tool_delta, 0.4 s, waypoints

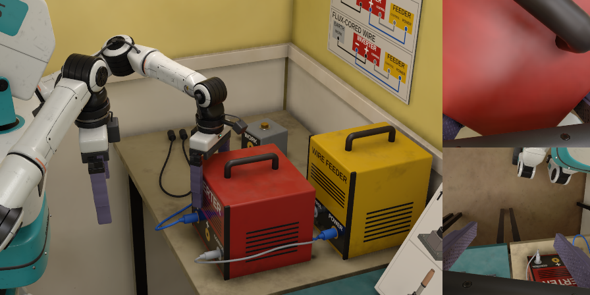R -222 736 1188, 3 99 10, -15 -10 98, 128. L -26 944 1549, 0 100 0, -44 0 -90, 128. Base. Camera 1066, 0 47 88, 100 0 0

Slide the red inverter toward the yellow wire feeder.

R499497501500500500500 L526503481500503498500 B500500500
